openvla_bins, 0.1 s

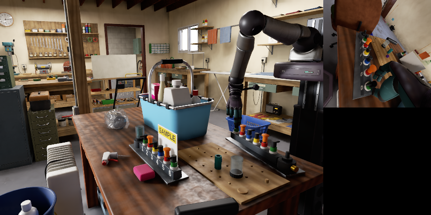R 387 74 1116, 3 97 23, -31 22 -92, 21, tips 15 28 124, 24 63 125, 7 65 125, -9 40 60, -21 40 54. Base. Camera 435, -3 -97 -22

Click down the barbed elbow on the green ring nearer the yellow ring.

128 123 127 128 128 128 59 128 128 128 128 128 128 128 128 128 128 128 129 127 128 129 128 128 128
